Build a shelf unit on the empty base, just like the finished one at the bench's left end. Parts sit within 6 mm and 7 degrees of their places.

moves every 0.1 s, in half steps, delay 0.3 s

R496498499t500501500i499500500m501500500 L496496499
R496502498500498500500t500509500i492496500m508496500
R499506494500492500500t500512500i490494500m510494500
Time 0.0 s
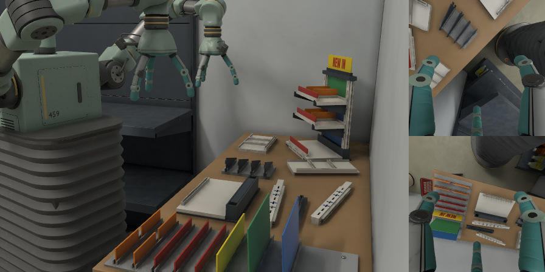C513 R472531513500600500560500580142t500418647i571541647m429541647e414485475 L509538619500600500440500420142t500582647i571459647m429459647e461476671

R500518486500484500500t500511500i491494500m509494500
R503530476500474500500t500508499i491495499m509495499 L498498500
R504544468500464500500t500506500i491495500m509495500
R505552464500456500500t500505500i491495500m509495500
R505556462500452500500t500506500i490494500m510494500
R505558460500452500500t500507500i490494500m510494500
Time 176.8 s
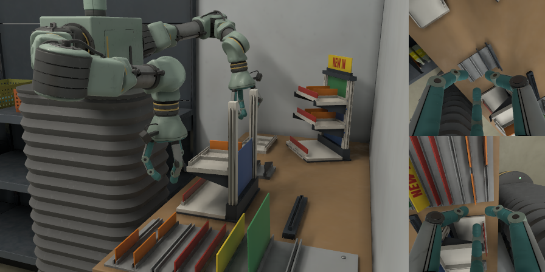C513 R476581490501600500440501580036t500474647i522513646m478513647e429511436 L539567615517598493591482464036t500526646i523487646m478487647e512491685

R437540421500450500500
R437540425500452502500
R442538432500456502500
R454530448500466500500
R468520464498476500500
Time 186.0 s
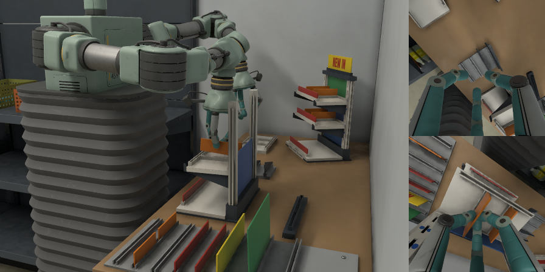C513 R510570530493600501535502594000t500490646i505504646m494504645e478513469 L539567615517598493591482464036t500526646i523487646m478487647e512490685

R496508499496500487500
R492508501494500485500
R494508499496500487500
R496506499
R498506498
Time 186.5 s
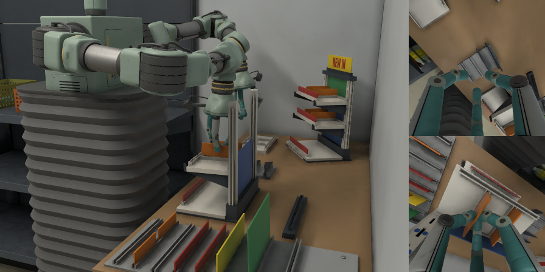C513 R511573530497600499535502594000t500490646i505504646m494504645e478514469 L539567615517598493591482464036t500526646i523487646m478487647e512490685

hold
hold
hold
hold
hold
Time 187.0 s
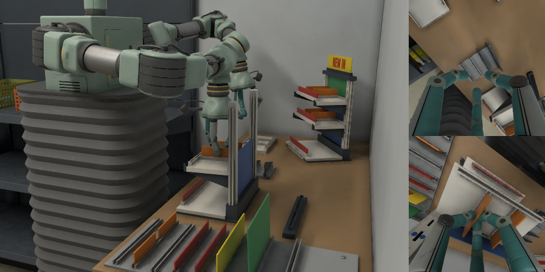C513 R511574530501600497535502594000t500490646i505504646m494504645e478515469 L539567615517598493591482464036t500526646i523487646m478487647e512490685

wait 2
Rt500511494i486491490m514492491
Rt500499500i499500500m501500500
Rt500499500i501501500m499501500
Rt500498500i502501500m498501500
Rt500497499i503501499m497501499
Rt500492500i509504500m492504500
Rt500485500i515508500m487507501
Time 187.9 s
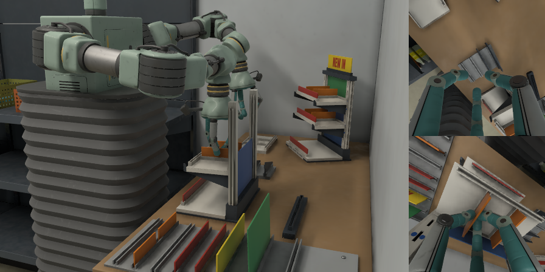C513 R511574530501600497535502594003t500488646i506505646m493505646e478515469 L539567615517598493591482464036t500526646i523487646m478487647e512490685

Rt500489501i513507501m488506502
Rm491504501
Rt500499500
R496492499m498501500
R496484499i501500500
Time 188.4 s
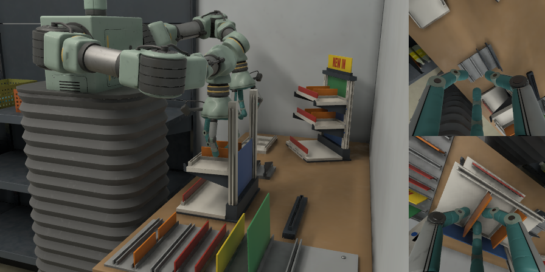C513 R511574530501600497535502594029t500475646i518511646m482511646e478515469 L539567615517598493591482464036t500526646i523487646m478487647e512490685

R496470499
R494456497500498500500
R485450488500490500500
R475458475500482502500
R465476457500472502500
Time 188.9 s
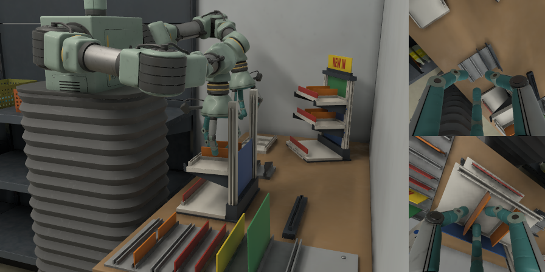C513 R511573530501600497535502594035t500474646i522513647m478513647e478514469 L539567615517598493591482464036t500526646i523487646m478487647e512490685

R457496442500462502500
R454510432500454502500
R457518428498450502500
R463522429498450504500
R471524430498450502500
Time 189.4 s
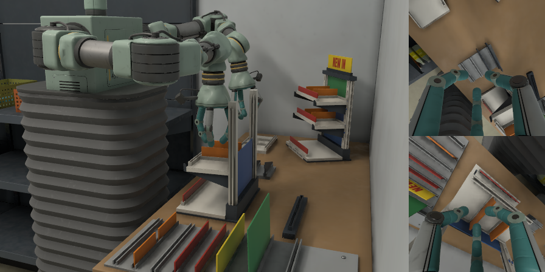C513 R505566523501600497518502598035t500474646i522513647m478513647e471508461 L539567615517598493591482464036t500526646i523487646m478487647e512490685

R477526430500450502500
R479530429500450502500
R481534427500450502500
R483538427500452502500
R483542427500452502500
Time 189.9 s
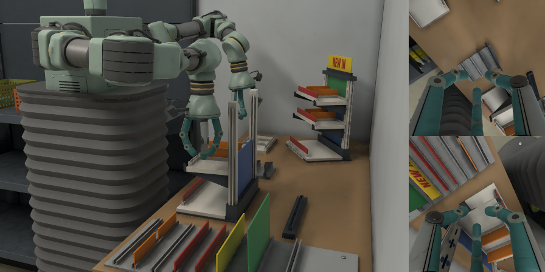C513 R499571510500600497486503599035t500474646i522513647m478513647e462507452 L539567615517598493591482464036t500526646i523487646m478487647e512490685

R485544428500450500500
R485546428502450500500
R485546426502450500500
R485544426502450502500
R487542426500450500500
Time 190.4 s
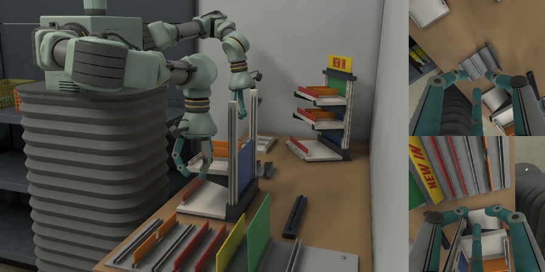C513 R496579495500600497453503588035t500474646i522513647m478513647e451508444 L539567615517598493591482464036t500526646i523487646m478487647e512490685

R489540426500450500500e462500483
R491540426502450500500
R493536429502450500500
R494532433502454500500
R495526445502460500500
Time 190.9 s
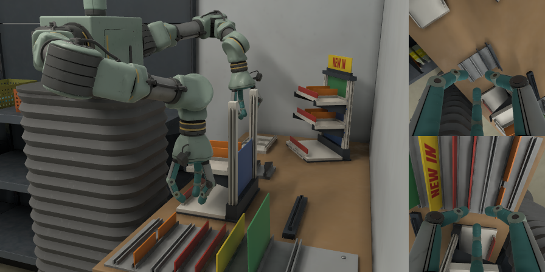C513 R493590478500600498422501563035t500474646i522513647m478513647e439510439 L539567615517598493591482464036t500526646i523487646m478487647e512491685

R497520457502470500500
R497510473500482500500
hold
hold
hold
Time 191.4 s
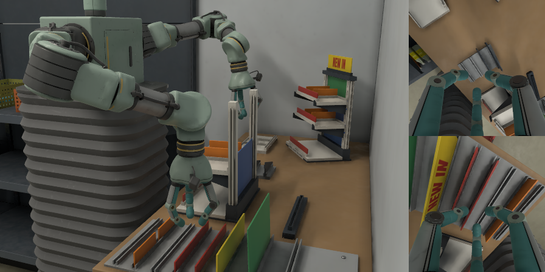C513 R493596467500600500408500539035t500474646i522513647m478513647e434511437 L538567615517598493591482464036t500526646i523487646m478487647e512491685

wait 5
R500498502
R499498504
hold
hold
hold
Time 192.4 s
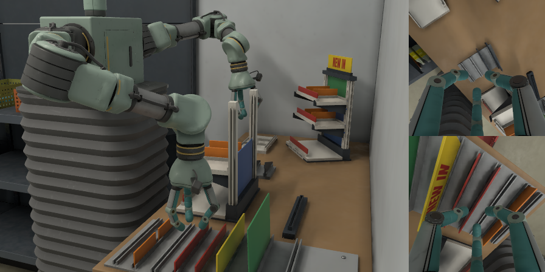C513 R493596465500600500407500536035t500474646i522513647m478513647e434511437 L538567615517598493591482464036t500526646i523487646m478487647e512491685

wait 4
R500506500t500504500i496497500m504498500
R500518500
R500534500502498500500t500504500i496497500m505498500
R498544502t500504500i495498500m505497500
R496548501t500504500i495498500m504497500
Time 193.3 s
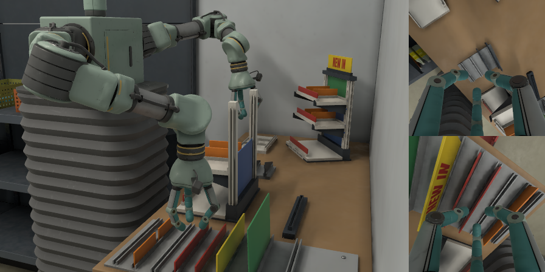C513 R493597465500600500407500536030t500476646i520511647m480511647e434511437 L538567615517598493591482464036t500526646i523487646m478487647e512491685

R498544500t500504500i495498500m504497500
R498534500t500504500i495497500m505497500
R498524500t500504500i496497500m505497500
Rt500504500i495497500m505497500
Rt500504501i495497500m505497500
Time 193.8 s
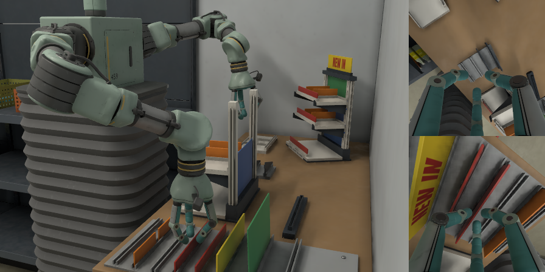C513 R493607465499600501406499535017t500482646i513508647m486508647e436517438 L539567615517598493591482464036t500526646i523487646m478487647e512491685

Rt500504501i495497500m505497500
Rt500505500i495497500m505497500
Rt500502499i498499499m502499499
Rt500510494i488493492m512493492
Rt500518489i479487483m522487483
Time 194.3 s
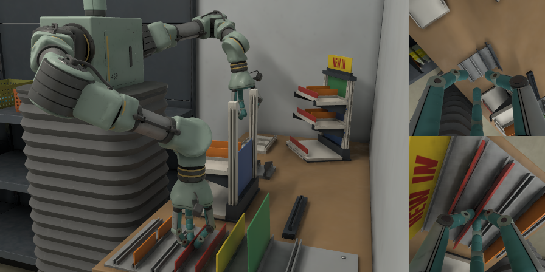C513 R493608465500600501406499535005t500487648i508505648m492505648e436518438 L538567615517598493591482464036t500526646i523487646m478487647e512491685

Rt500524485i473484476m527483476
R498490502t500522486i474484478m526484477
R498480502m526484477
R498462502
R498444504
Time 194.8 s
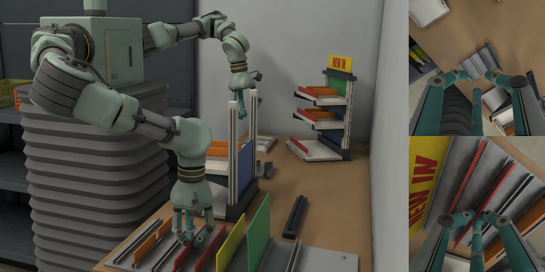C513 R493608465500600501406499535000t500490646i505504645m495504646e436518438 L539567615517598493591482464036t500526646i523487646m478487647e512491685

R495426511
R489414523
R483404542498500500500
R478398560e504446499
R480394576e514446504
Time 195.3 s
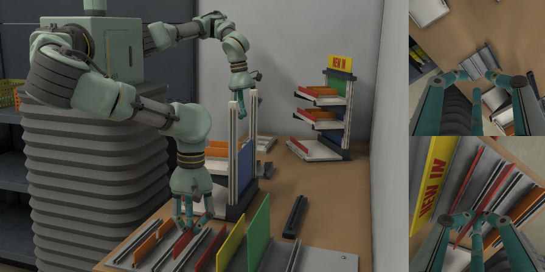C513 R493599466500600500406500535000t500490646i505504645m495504646e435514437 L539567615517598493591482464036t500526646i523487646m478487647e512491685

R483396585e527444509
R490402593500500500500
R495408600498500500500
R502420607
R507432616
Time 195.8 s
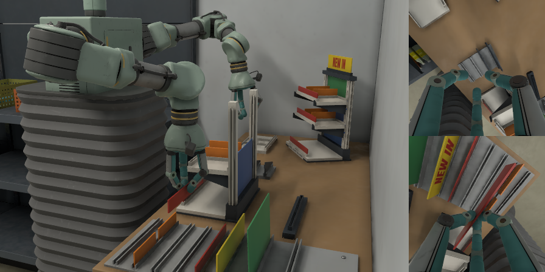C513 R489579480500600499406500535000t500490646i505504645m495504646e435503437 L538567615517598493591482464036t500526646i523487646m478487647e512491685

R509446622
R508460628498500500500
R507476632
R507488634
R513504633
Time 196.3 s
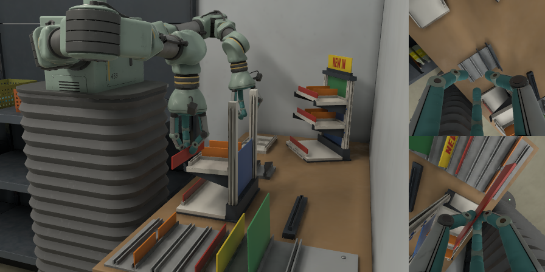C513 R491563505501600498407501536000t500490646i505504645m495504646e454494447 L539567615517598493591482464036t500526646i523487646m478487647e512490685

R520516628500500500500
R528528616
R532534599498500498500
R527530574
R520524549
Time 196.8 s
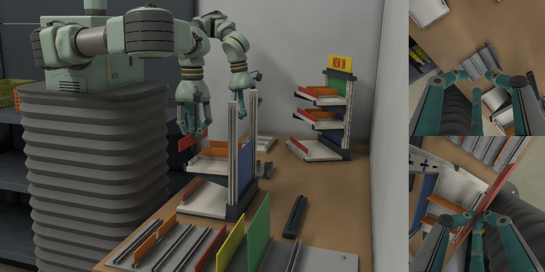C513 R494564530501600497407502536000t500490646i505504645m495504646e473495463 L539567615517598493591482464036t500526646i523487646m478487647e512490685

R511512524
R505504509
hold
hold
hold
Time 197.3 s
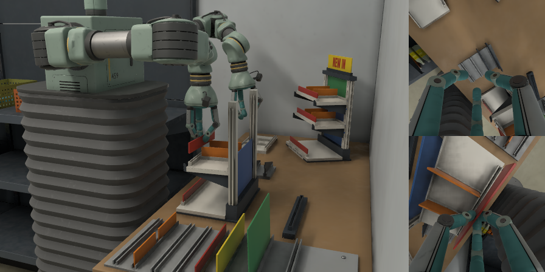C513 R499569543501600496407503536000t500490646i505504645m495504646e484500477 L539567615517598493591482464036t500526646i523487646m478487647e512490685

hold
hold
hold
R496498498
R495498495
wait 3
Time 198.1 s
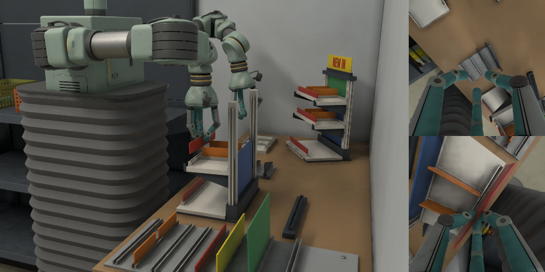C513 R499569543502600496407503535000t500490646i505504645m495504646e484500477 L539567615517598493591482464036t500526646i523487646m478487647e512490685

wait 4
R498506500500498498500
R498514500501496496500
R496522499
R496520499
R498514502
R501506504500500498500
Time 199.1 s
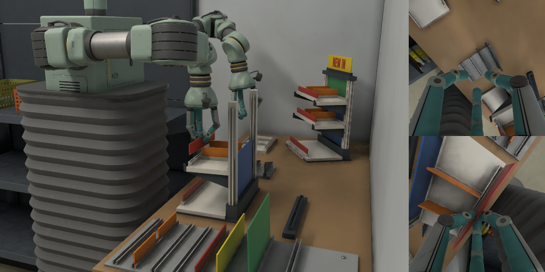C513 R499570543502600496406503535000t500490646i505504645m495504646e484501477 L539567615517598493591482464036t500526646i523487646m478487647e512490685

R501504504502500498500
R498506500504500497500
R496510498506500497500
R497512496
R498510498
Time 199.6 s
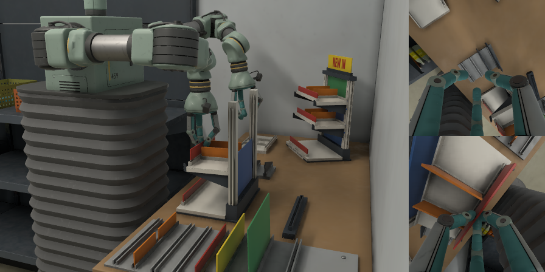C513 R500574543504600497406505534000t500490646i505504645m495504646e484503477 L539567615517598493591482464036t500526646i523487646m478487647e512490685

R500506498
hold
R500500500
hold
hold
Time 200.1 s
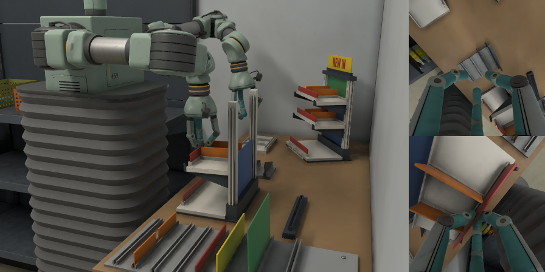C513 R500576543505600499406505534000t500490646i505504645m495504646e483506476 L539567615517598493591482464036t500526646i523487646m478487647e512490685

hold
hold
hold
hold
hold
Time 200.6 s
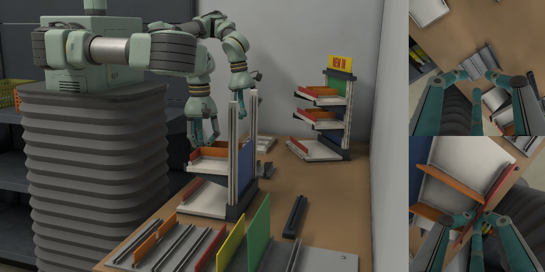C513 R500576543505600499406505534000t500490646i505504645m495504646e483506476 L539567615517598493591482464036t500526646i523487646m478487647e512490685

hold
hold
hold
hold
hold
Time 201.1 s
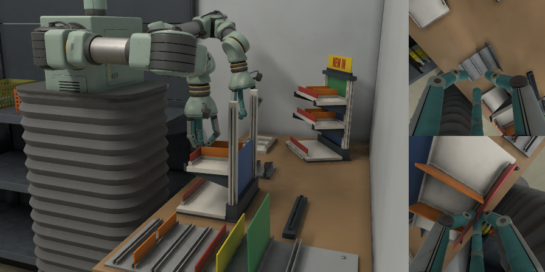C513 R500576543505600499406505534000t500490646i505504645m495504646e483506476 L539567615517598493591482464036t500526646i523487646m478487647e512490685

hold
hold
hold
hold
Rt500514492i482489487m518489487
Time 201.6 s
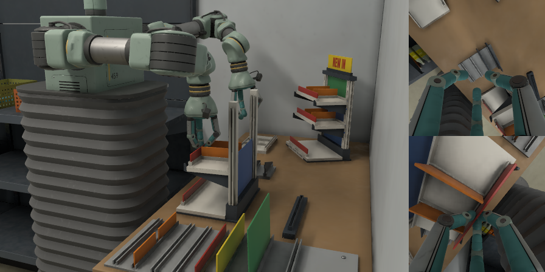C513 R500576543505600499406505534000t500490646i505504645m495504646e483506476 L539567615517598493591482464036t500526646i523487646m478487647e512490685

Rt500503498i495497497m505497497
Rt500499500i501500500m499500500
Rt500498500i502501500m498501500
Rt500497500i503501500m497501500
Rt500495500i506503500m494503500
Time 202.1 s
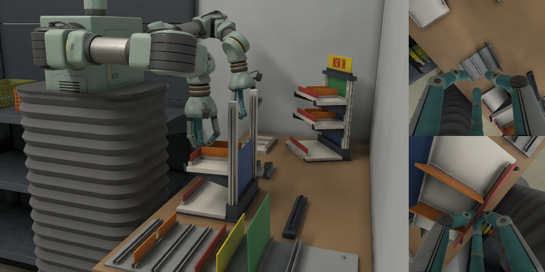C513 R500576543505600499406505534001t500489646i506504646m494504646e483506476 L539567615517598493591482464036t500526646i523487646m478487647e512490685

Rt500493500i509504500m491504500
Rt500496500i510504500m490505500
Ri508503501m493503501
Ri503501501m497501501
R496496499 L498500498
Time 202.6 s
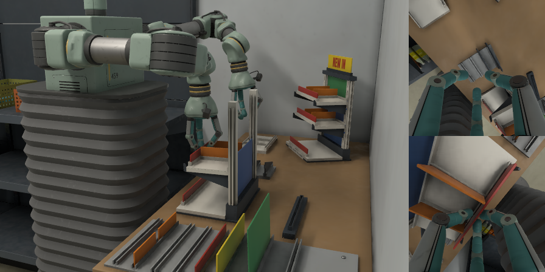C513 R500576543505600499406505534018t500481646i514509646m486509646e483506476 L539567615517598493591482464036t500526646i523487646m478487647e512490685

R496488499 L499508490502500502500
R494476497 L501520478503498504500
R495460493m501500500 L505540460505498509500
R492450483e488462482 L509558445504498513500
R487448462e474456464 L513576429506500517500
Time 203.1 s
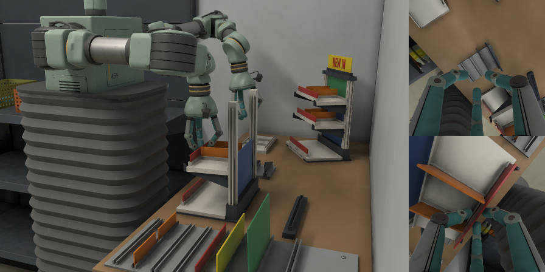C513 R500575543505600499406505534023t500481646i517510646m483510647e483505476 L539568614516599494592483464036t500526646i523487646m478487647e513490683

R480458435 L514584423506500519500
R472472406 L514582423506500517500
R467486381 L511572433504498515500
R462494368 L507554448503498510500
R463498364 L502536466503500506500
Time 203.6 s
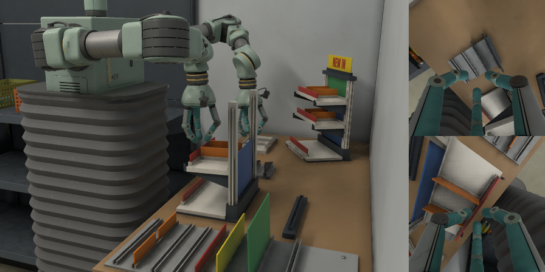C513 R497566534505600499406505534022t500481646i517510646m484510647e477497468 L542583601505600498593495464036t500526646i523487646m478487647e526496665

R463500364 L500518482
R463500364
R463500364
R463500364
R463500364
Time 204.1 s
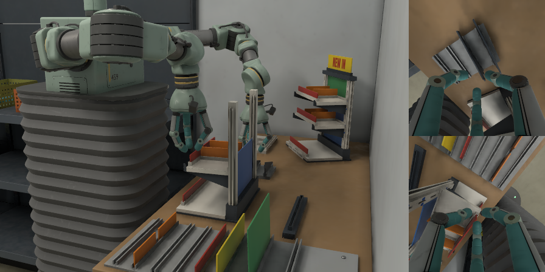C513 R490566507505600500406505534022t500481646i517510646m484510647e453496447 L543592593499600501593501464036t500526646i523487646m478487647e531501655

R465498364e378498458
R466498373
R470498387
R476500416
R485498444
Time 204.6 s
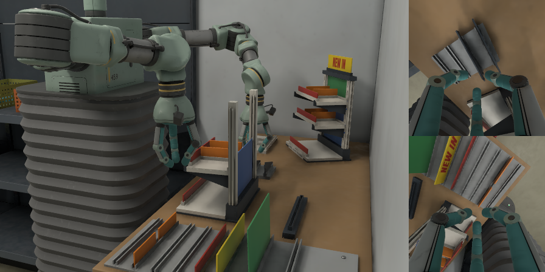C513 R484566481505600500406505534022t500481646i517510646m484510647e431497436 L543591593499600501593501464036t500526646i523487646m478487647e531501655

R491498473
hold
hold
hold
hold
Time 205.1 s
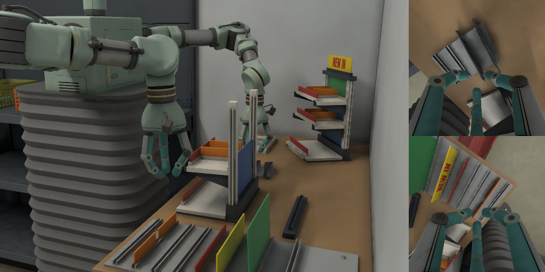C513 R480567466505600500406505534022t500481646i517510646m484510647e416497433 L543592593499600501593501464036t500526646i523487646m478487647e531501655

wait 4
R500496502 L499498504
R499496504
hold
hold
R500498502
hold
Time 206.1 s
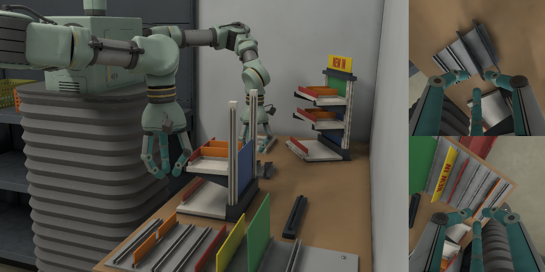C513 R480566467505600499406505534022t500481646i517510646m484510647e416497433 L543592593500600501593501464036t500526646i523487646m478487647e531501655

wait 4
R499494510504502499500t500493500i506503500m494503500 L498508502t500496500i496502500m504502500
R500492518510504497500 L498520502
R502488534519510494500i505503500 L498538502498500502500t500496500i496502500m504502500
R502484549527514491500 L498550502t500496500i496503500m505503500
R504480563536518488500 L498554502t500496500i496503500
R503478571542520487500 L498550502t500496500i496503500m505503500
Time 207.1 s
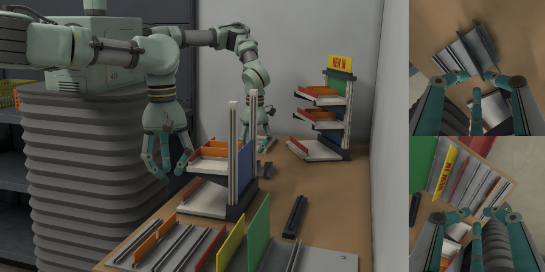C513 R481566468506600501406505535030t500476646i520511646m480512647e416497433 L543593593499600501593501464031t500523646i520488646m480488647e531502655

R505476575544520489500 L498538500t500496500i496502500m505503500
R505476575546520490500 L498526502t500496500i496502500m505503500
R507476575545520492500 Lt500496501i496502500m505503500
R507478575547520494500 L500504502t500496501i496502500m505503500
R507478575547520494500e488520496 Lt500496500i496503500m505503500
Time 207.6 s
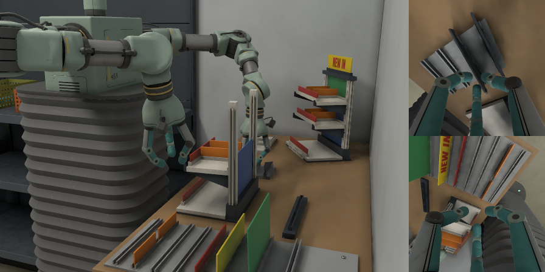C513 R482563480514596524412501547035t500474646i522513647m478513647e412501432 L543603593499600500593501464018t500517646i515491647m486492647e531509654

R504478577547518496500e492518499 Lt500494500i496503500m505503500
R504478577547518496500e492516499 Lt500498500i495503500m501501500
R505478575549516498500 Li495503500m500501499
R507480575549516498500 Lt500500499i494503499
R507478575548514500500 Lt500492496i494504496m509506495
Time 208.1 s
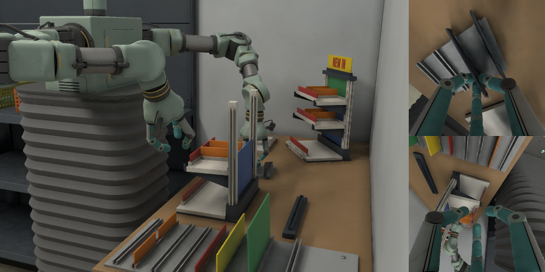C513 R484558498524581553419486558036t500474646i522513647m478513647e408506432 L543605593499600500593501464005t500511648i510494647m492495648e531510653

R506480577548514500500 L498490502t500483491i485510488m520512487
R506478577548512502500 L498480502t500475485i476515479m528517478e503482494
R506480577550510502500 L498460502t500475485i473516477m528517477e502470500
R506480577550508502500 L498442500500498500500t500476485i474516477
R506480577550508504500 L494428497496496501500m527517477
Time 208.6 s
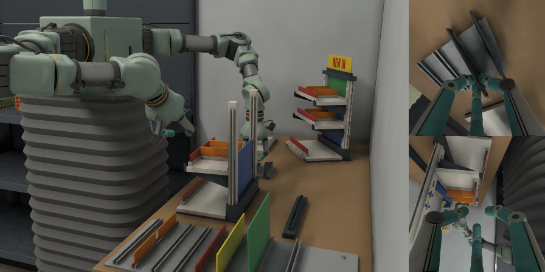C513 R486554513531562573425468558036t500474646i522513647m478513647e408510432 L543605593499600500593501464001t500511647i506496647m494496646e531510653

R506480577550508504500 L491424493489494505500
R506480579550506506500 L481428490481490508500
R506480579550504506500 L474432483474486513500
R507480575548502506500 L469436478468482516500
R505482569544502504500 L465440475463480520500
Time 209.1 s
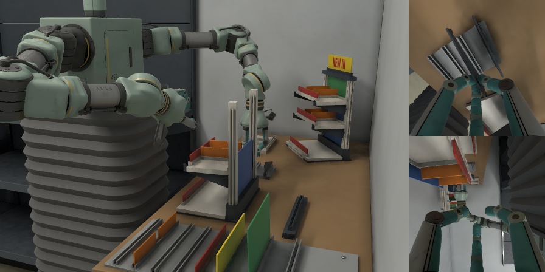C513 R487549529535534587430447548036t500474646i522513647m478513647e413520433 L542594593498600498594501466000t500509646i506496646m495496646e530503656

R503486555534502502500 L463444475461478521500
R501490538524502503500 L463444473461478521500
R499492520514500502500 L463444473463480523500
R499494510 L463444473462480525500
L461444473462482525500
